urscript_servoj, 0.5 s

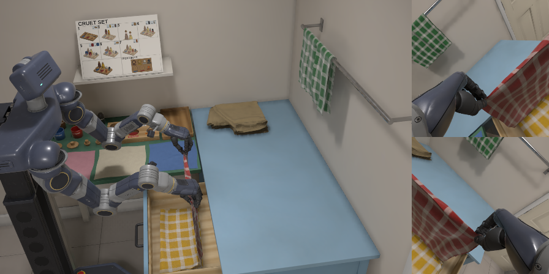R joints -36 36 49 109 -3 -89 -32, 541 -175 1020, 20 4 -98, 95 22 21, 0, tips 15 39 125, 22 50 125, 5 50 125, -12 47 121, -28 48 109. L joints 38 38 -53 109 22 -81 17, 541 144 1019, 20 -5 -98, -95 21 -21, 0, tips 15 -36 125, 21 -50 126, 5 -51 125, -12 -47 122, -27 -49 109. Torso joints 628. Base. Camera 485 -1349 2117, 8 82 -57, 99 -13 -4
servoj([-0.6230, 0.6259, 0.8506, 1.9034, -0.0577, -1.5546, -0.5648]) # right
rq_move(255) # right
set_thumb([0.015, 0.039, 0.125]) # right
set_index([0.022, 0.050, 0.125]) # right
set_middle([0.005, 0.050, 0.125]) # right
set_ring([-0.012, 0.047, 0.121]) # right
set_little([-0.028, 0.048, 0.109]) # right
servoj([0.6556, 0.6566, -0.9167, 1.9054, 0.3806, -1.4119, 0.2931]) # left
rq_move(255) # left
set_thumb([0.015, -0.036, 0.125]) # left
set_index([0.021, -0.050, 0.126]) # left
set_middle([0.005, -0.051, 0.125]) # left
set_ring([-0.012, -0.047, 0.122]) # left
set_little([-0.027, -0.049, 0.109]) # left
set_torso([0.628])
set_base([0.000, 0.000, 0.0000])

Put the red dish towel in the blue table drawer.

servoj([-0.7569, 0.3939, 0.9540, 2.0083, 0.0445, -1.5271, -0.5102]) # right
set_thumb([0.020, 0.078, 0.103]) # right
set_index([0.018, 0.027, 0.113]) # right
set_middle([0.005, 0.039, 0.119]) # right
servoj([0.8096, 0.4400, -1.0471, 2.0073, 0.2982, -1.4105, 0.1961]) # left
set_thumb([0.021, -0.075, 0.104]) # left
set_index([0.018, -0.026, 0.113]) # left
set_middle([0.005, -0.040, 0.119]) # left
set_little([-0.028, -0.050, 0.109]) # left
set_torso([0.627])
set_base([0.000, 0.000, 0.0001])
